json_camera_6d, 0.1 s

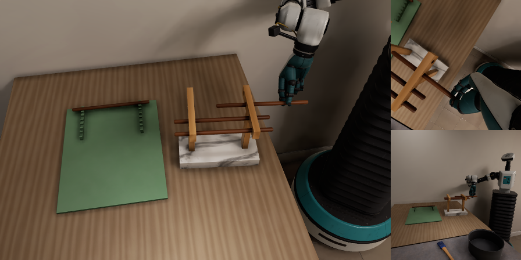R 270 -86 1015, -7 100 -6, -15 5 99, 6, tips 16 39 125, 22 61 126, 3 59 125, -10 40 66, -21 39 59. Base. Camera 924, 1 -64 -77
{"arm": {"position": [0.270, -0.086, 1.015], "rotation": [-0.985, -0.078, -0.151, -0.155, 0.053, 0.987], "gripper": 0.006, "thumb": [0.016, 0.039, 0.125], "index": [0.022, 0.061, 0.126], "middle": [0.003, 0.059, 0.125], "ring": [-0.010, 0.040, 0.066], "little": [-0.021, 0.039, 0.059]}, "base": [0.000, 0.000, 0.000]}

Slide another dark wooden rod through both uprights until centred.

{"arm": {"position": [0.234, -0.085, 1.013], "rotation": [-0.985, -0.085, -0.153, -0.157, 0.053, 0.986], "gripper": 0.000, "thumb": [0.017, 0.060, 0.116], "index": [0.021, 0.051, 0.124], "middle": [0.004, 0.049, 0.121], "ring": [-0.010, 0.040, 0.066], "little": [-0.021, 0.039, 0.060]}, "base": [0.000, 0.000, 0.000]}
